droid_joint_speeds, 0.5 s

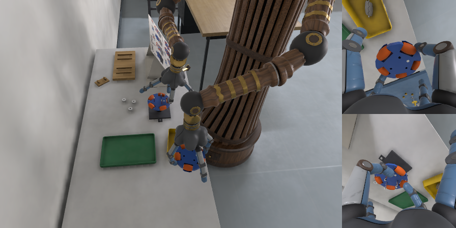R joints 42 38 -95 97 27 -94 11, 601 -88 110, 13 -11 -98, 70 72 1, 42, tips 0 -31 163, 145 0 158, 0 31 163, -145 0 158. L joints 29 65 -96 59 64 -74 13, 820 245 147, 5 11 -99, -92 39 0, 115, tips 0 68 179, 115 0 177, 0 -67 178, -116 0 177. Torso joints 581. Base. Camera 1259 535 991, -49 -45 -75, -69 72 2

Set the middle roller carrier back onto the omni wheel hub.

[0.01, 0.02, 0.03, 0.08, 0.03, -0.08, 0.00, 0.78, 0.000, 0.000, 0.000, 0.000, 0.000, 0.000, 0.000, 0.000, 0.000, 0.000, 0.000, 0.000, 0.00, 0.00, 0.00, 0.01, 0.00, 0.00, 0.01, 0.49, 0.000, 0.000, 0.000, 0.000, 0.000, 0.000, 0.000, 0.000, 0.000, 0.000, 0.000, 0.000, 0.000, 0.000, 0.000, 0.000]
